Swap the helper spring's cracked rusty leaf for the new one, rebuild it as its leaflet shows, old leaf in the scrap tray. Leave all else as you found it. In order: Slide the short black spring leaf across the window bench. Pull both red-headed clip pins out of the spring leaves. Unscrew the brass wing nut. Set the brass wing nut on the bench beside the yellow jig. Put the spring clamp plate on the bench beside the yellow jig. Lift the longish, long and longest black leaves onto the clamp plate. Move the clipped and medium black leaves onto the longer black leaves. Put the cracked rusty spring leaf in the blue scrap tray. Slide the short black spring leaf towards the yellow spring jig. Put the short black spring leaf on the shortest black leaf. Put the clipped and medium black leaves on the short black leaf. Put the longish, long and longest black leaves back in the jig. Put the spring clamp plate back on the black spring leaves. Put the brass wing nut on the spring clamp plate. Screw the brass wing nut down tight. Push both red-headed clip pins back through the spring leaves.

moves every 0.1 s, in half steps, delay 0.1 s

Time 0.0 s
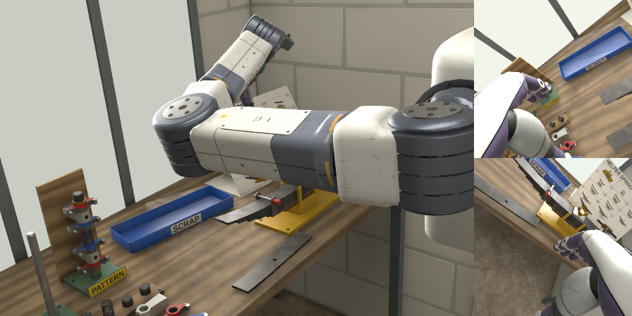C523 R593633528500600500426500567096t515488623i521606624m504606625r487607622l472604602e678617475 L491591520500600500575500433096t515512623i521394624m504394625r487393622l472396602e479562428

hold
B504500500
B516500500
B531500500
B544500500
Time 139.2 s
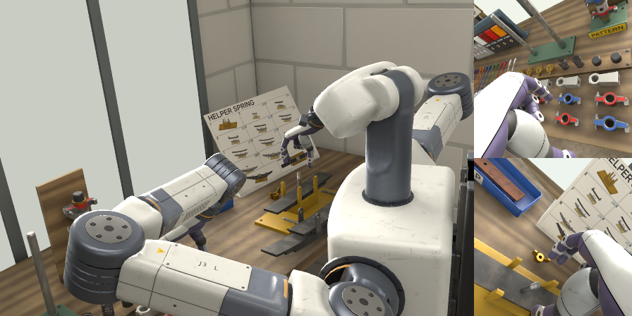C523 R534656616500600500425500567067t515506624i524588625m506588625r490540566l478539560e621598556 L459648478500600500599499487051t515499624i515408625m506457574r490460566l479461560e447592400

B500500478
B500500465
B500500454
B500500444
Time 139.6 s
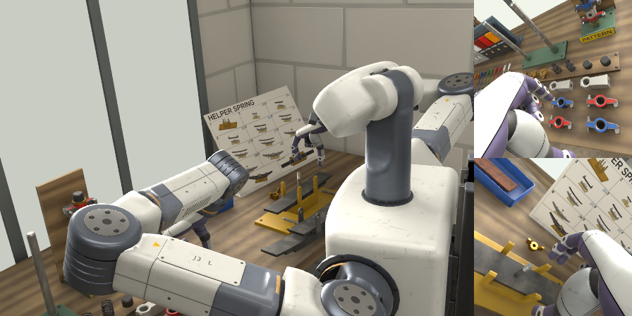C523 R548656618500600500431500572067t515506624i524588625m506588625r490540566l478539560e633598550 L463648486501600500598499479051t515499624i515408625m506457574r490460566l479461560e444592412

B500500435
B500500430
B500500426
B500500425
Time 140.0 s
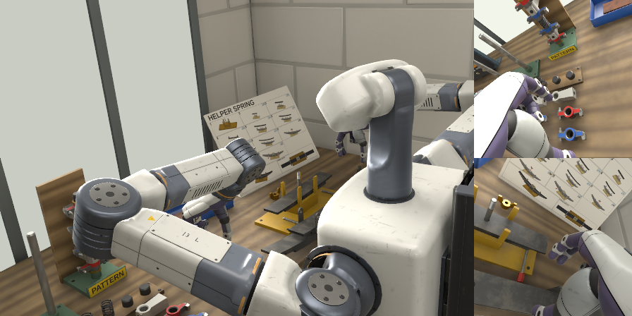C523 R580656618500600500444500583067t515506624i524588625m506588625r490540566l478539560e650598538 L473648503501600500593499462051t515499624i515408625m506457574r490460566l479461560e442592430

R500500500 B500500427
B500500431
B500500436
B500500443
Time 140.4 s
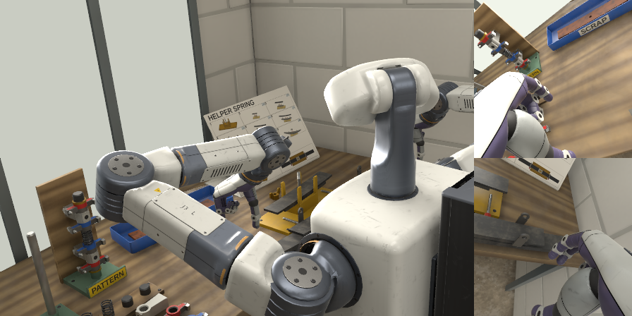C523 R625656608500600500466500594067t515506624i524588625m506588625r490540566l478539560e674598511 L492648523500600499581499441051t515499624i515408625m506457574r490460566l479461560e445592463

B500500453
B500500466
B500500478
B500500490
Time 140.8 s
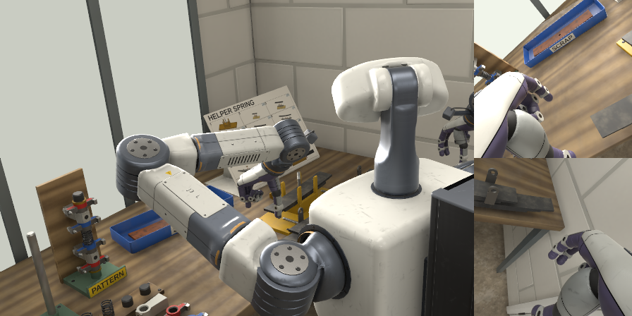C523 R647656599500600500479500598067t515506624i524588625m506588625r490540566l478539560e682598498 L504648531500600499572500431051t515499624i515408625m506457574r490460566l479461560e449592476

hold
hold
hold
hold
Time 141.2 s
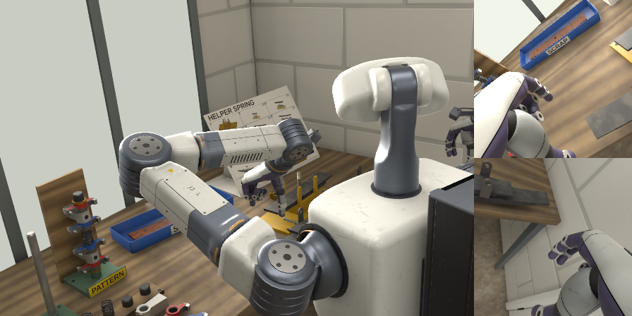C523 R648656598500600500480500598067t515506624i524588625m506588625r490540566l478539560e682598498 L505648532500600500572499430051t515499624i515408625m506457574r490460566l479461560e449592477

hold
Rt500499501i499502501m500495499
Rt500494501i497508501m499482491
Rt500487500i494514499m499461471
Rt500485498i493514497m500463456
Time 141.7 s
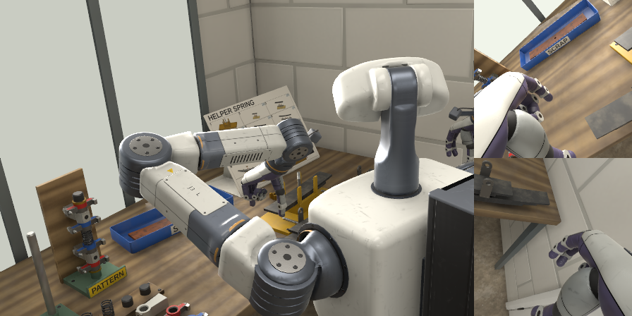C523 R648656598500600500480500598067t515502625i521594626m505574619r490540566l478539560e682598498 L505648532500600500572499430051t515499624i515408625m506457574r490460566l479461560e449592477

Rt500489498
hold
Rm501498493
Rm501500495
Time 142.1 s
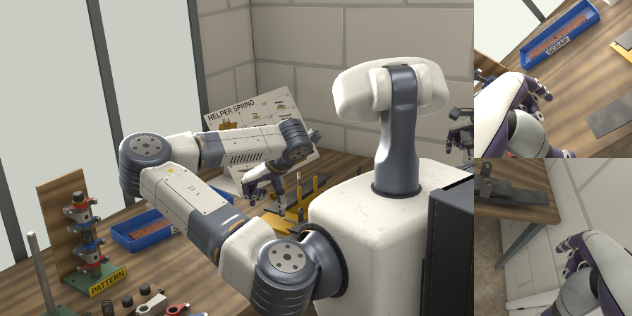C523 R648656598500600500480500598071t515488623i515605623m506543579r490540566l478539560e682598498 L505648532500600500572499430051t515499624i515408625m506457574r490460566l479461560e449592477

hold
hold
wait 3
R498500501t500502501i500499501 L501500502
R486500508500496500500t500509501i500488502 L508502510
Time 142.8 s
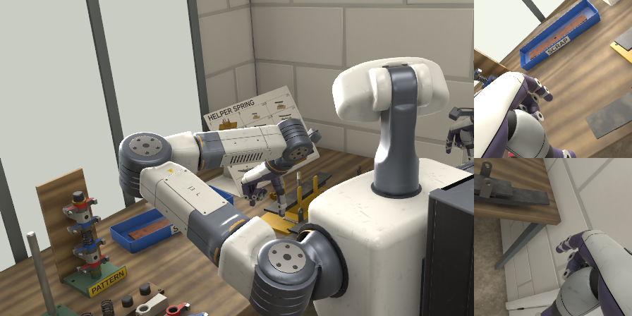C523 R648656598500600500480500598071t515488623i515606624m507543575r490540566l478539560e682598498 L505648532500600500572500430051t515499624i515408625m506457574r490460566l479461560e449592477

R470500518500490500500t500510501i500489502 L519506522
R447502534500482500500t500511501 L534510543500498500500
R425502544500476500500t500503501 L547514561
R411502552500472500500t500507501i500489501m500500498r500500499l501500499 L555518571500498500500
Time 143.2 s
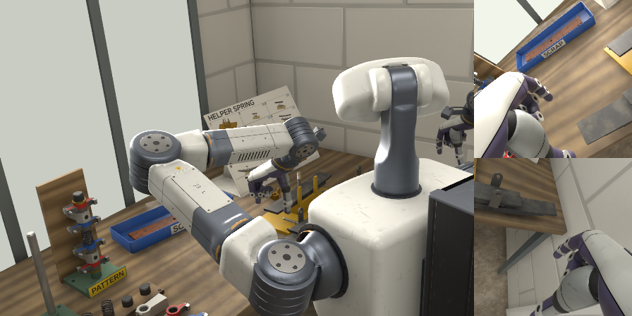C523 R637656604500600500469500595053t515500626i515594626m507543575r490540566l478539560e681603507 L512649539500600499572499431051t515499624i515408625m506457574r490460566l479461560e456593484

R410500554500472500500t500497499i500498500m499500500r500500501l501500500 L559518574500498500500e572510553
R407500553500472500500t500500499r500500501 L559516576503496501500e577510549
R409500553500470500500m500500501 L559516576e578514545
R409500553500470500500t500501499 L559518574502498499500e576524541
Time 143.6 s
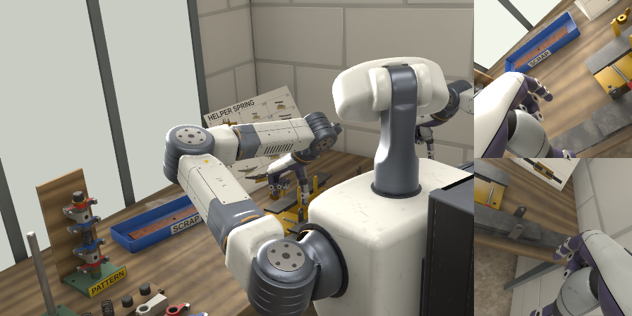C523 R619656615500600500450500586053t515500625i515592626m506543574r490540566l479539560e674619525 L524653555500600500574500432051t515499624i515408625m506457574r490460566l479461560e472596494

R407498553500470500500t500507501i500490501m500500499r500500499l500500499 L558520572e574544542
R405500554502472499500t501523500i501475499m500500497r500500497l500500498 L549528560502498499500e565548535
R409502553502472499500t500499500i500502500m500501500r500501500l500501500 L535536546e553542527
R420512544500476500500t500493499m500500501r500500501l500500501 L519534527e529532514
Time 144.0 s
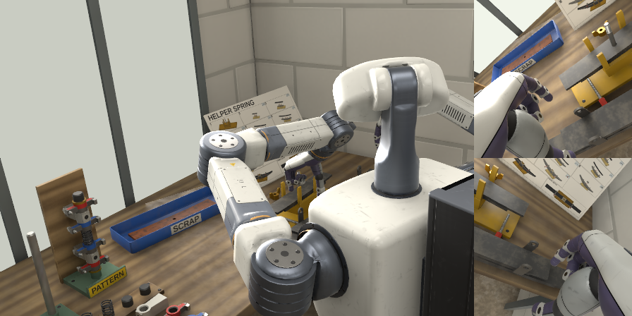C523 R599657626500600500433500574032t515513625i516577626m506544573r490540565l479539558e657633543 L534659568500600499575500433051t515499624i515408625m506457574r490460566l479461560e486604502

R435522536500480500500i499515499 L509528512e513532510
R461528522502488499500 L503516503e501518504
R483528511503494501500
hold
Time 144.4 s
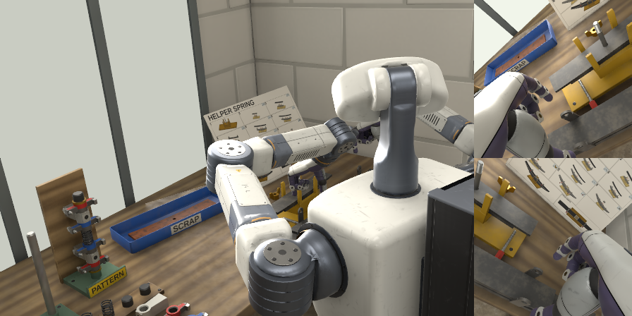C523 R590662631500600500425500567051t515502625i515592625m506543574r490540566l479539560e648637549 L535662570500600500574500433051t515499624i515408625m506457574r490460566l479461560e487608503

R500506500
hold
hold
hold
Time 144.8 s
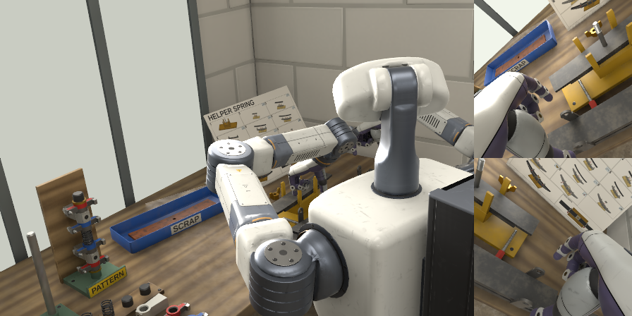C523 R590662631500600500425500567051t515502625i515592625m506543574r490540566l479539560e648637549 L535662570500600500574500433051t515499624i515408625m506457574r490460566l479461560e487608503

R502508499 L500508500
R500516500 L500516500500498500500
R498528501 L499530498e500528504
R498536501 L500538500e500544506
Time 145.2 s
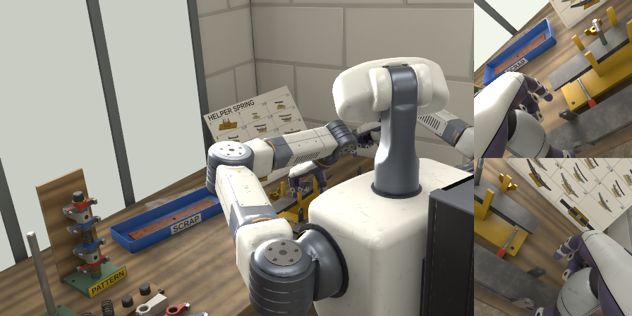C523 R590665631500600500425500567051t515502625i515592625m506543574r490540566l479539560e648638548 L535665569500600500575500434051t515499624i515408625m506457574r490460566l479461560e487611503

R498538501 L498538501498500501500e500542504
R500534500 L498532501
R500528500 L500526500
R502522499 L499524498e501524502
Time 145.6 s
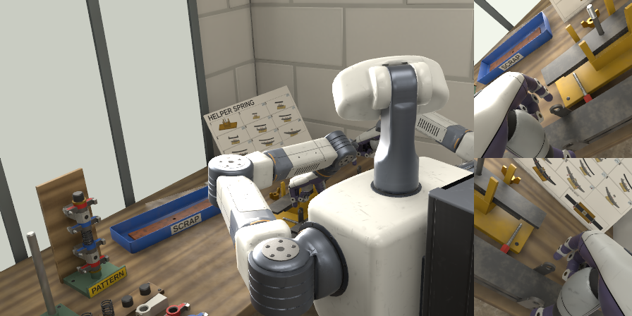C523 R590673631500600500425500567051t515502625i515592625m506543574r490540566l479539560e649640548 L535673569500600499575500434051t515499624i515408625m506457574r490460566l479461560e487617504

R500514500 L500516500e498528501
R500510500 L500510500e498522501
L500504500
hold
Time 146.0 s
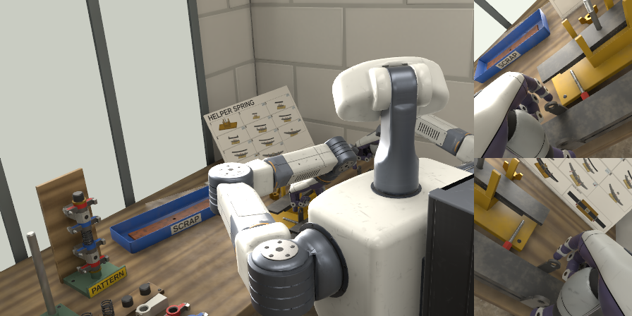C523 R590675631500600500425500567051t515502625i515592625m506543574r490540566l479539560e649641547 L535675569500600499575500434051t515499624i515408625m506457574r490460566l479461560e487622504

R500500500
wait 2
Rt500504500i500494500 Lt500495500i500506500
hold
Rt500504500i500494500 Lt500495500i500506500
Rt500504500i500494500 Lt500495500i500506500
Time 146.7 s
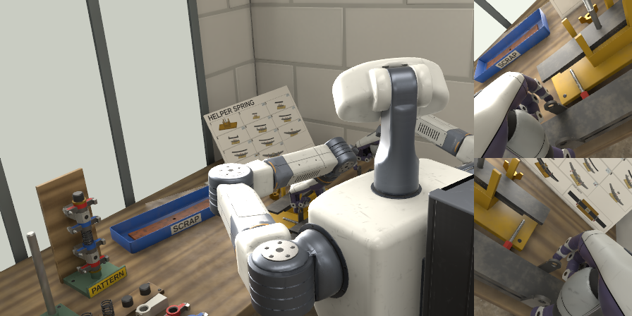C523 R590675631500600500425500567045t515505625i515587625m506543574r490540566l479539560e649641547 L535675569500600499575500434044t515495624i515413625m506457574r490460566l479461560e486622504

Rt500504500i500494500 Lt500495500i500506500
Rt500504500i500495500 Lt500495500i500506500
Rt500504500i500499500 Lt500496500i500501500
Rt500504500 Lt500496500
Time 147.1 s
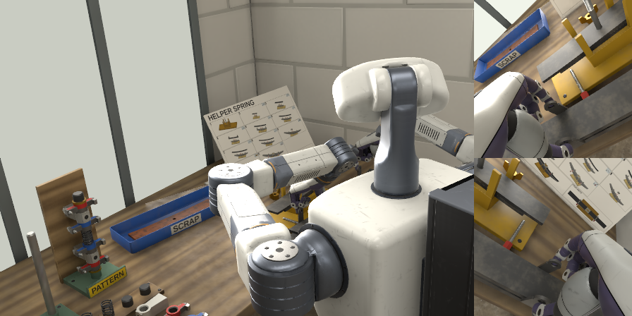C523 R590675631500600500425500567038t515509625i515581625m506543574r490540566l479539560e649641547 L535675569500600500575500434036t515489624i515418625m506457574r490460566l479461560e486621504

Rt500504500 Lt500501500i500502500
Rt500504500 Lt500494500i500509500m500500499r500500499l500500499
Rt500506500i501493500 Lm500500498r500499498l500500498
Rt501522496i502476496m500500498r500501498l500501498 Lt500493500
Rt503538490i504461489m500500497r500500497l501500497 Lt500492499i501509499m500500498
Rt504542487i505458486m500500497r500500497l501500497 Lt500491499i501510499r500500499l501500499
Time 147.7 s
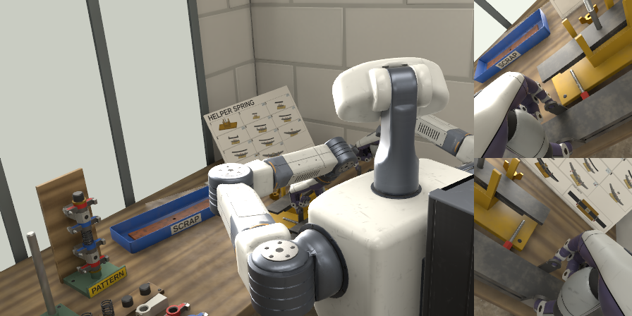C523 R590675631500600500425500567032t515514624i515580625m506543573r490540565l479539559e649641547 L535675569500600500575500434034t515487625i515419625m506457572r490459564l478461558e486621504

Rt505544485i507456484m500500497r500500497l501500497 Lt500490499i501512499r500500498
Ri506457485m500500497r500500497 Lt501489499i501512499m500500499l500500499
Rm500500497r500500497l500500498 L500500500t501488499i501514499
Rm500500497r500500497l500500498 Lt501487498i502515498m500500498l500499499
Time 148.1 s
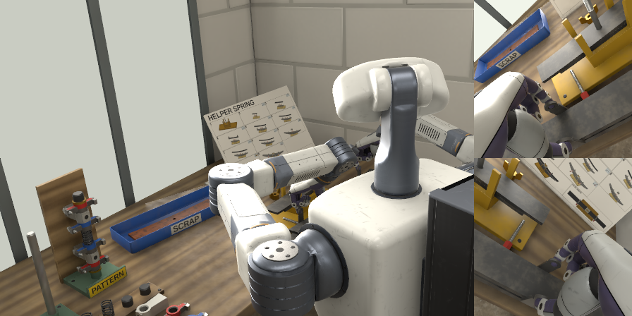C523 R590675631499600500425499567030t515516624i515579625m506544569r490540561l479539555e649641547 L535675569500600500575500434033t515487624i515420625m506456571r490459562l479461557e487621504

Lt501485498i502516498r500500499
Rt504542485m500500497r500501497l500501498
Lt501483498i502518497l500500499
Rm500500497l500501498
Rm500501498r499501499l500501499 Lt501481497i502520496m500500499r500499499
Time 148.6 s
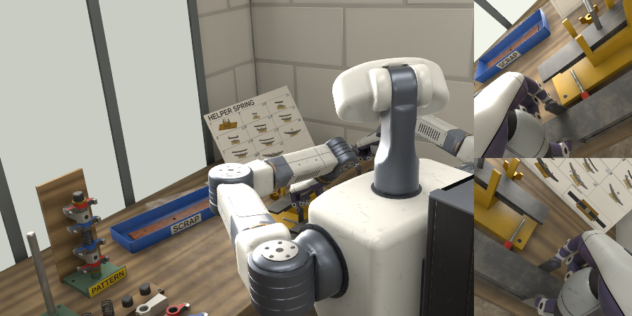C523 R590675631499600500425499567030t515516624i515579625m506544564r490541557l479541552e649641547 L535675569500600500575500434032t515487624i516421625m506456569r490459561l478460555e487621504

Lt501479497i502521497
R500498500
R500494500r500502499l500501499 L500496500t501477496i502522496m500500499r500500499l501500499
R497490499 L500490500t501476496i502524495
R497482497 L499484498t501475495i502525494
R497472497 L499474496
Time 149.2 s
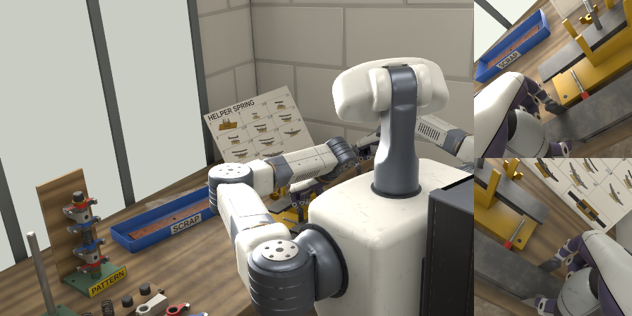C523 R590675631500600500425500567031t515516624i516579625m506545563r490543556l478542551e649641547 L535675570500600499575500434032t515486624i515421625m506456567r490459560l479460554e486621504

R498460494 L500462496t502473495i503527494m500499499r500499499
R497446493 L500450494t502471494i503528494l500499499
R499430492e497476508 L502434493
R498424494e495474508 L500426496t503469493i504529493m500500499r499500499
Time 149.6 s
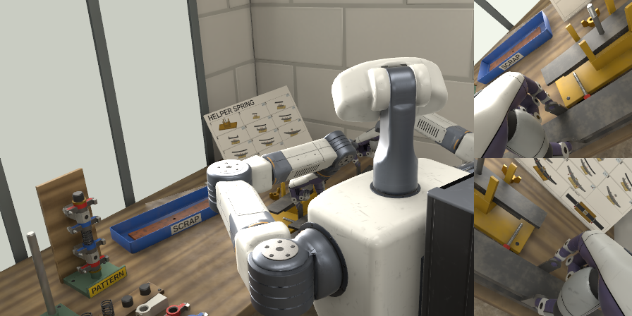C523 R589669631500600500425500567031t515516624i516579625m506545563r490543556l478542550e649639548 L535669569500600499575499434032t515486624i514422625m506456567r490458559l479459554e486617503

R500422496 L500424496t503468492i505531492e506448498
R498428494 L497430497t503467492i505532491m500500499l500500499e502442493
R492430497 L494432500t502466491i503533490r500500499e499450492
R479440502 L482442505e493466492
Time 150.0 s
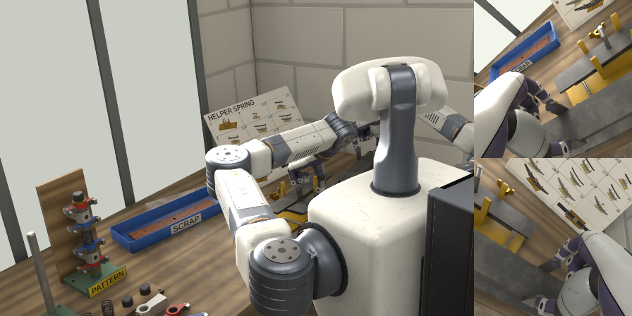C523 R589656631500600500426500567031t515516624i515579625m506545563r490543556l478542550e647634551 L534656570500600499575500434032t516486624i516422625m506456566r490458558l478459553e486608502

R464452507 L467454509t502464490i504535489m500500499e481478490
R452468514 L450468515t504462489r500499499e475488490
R443476518 L441476521i506536489e470490488
R439478519 L441480521t503461489i504537488m500500499l500500499e473494491
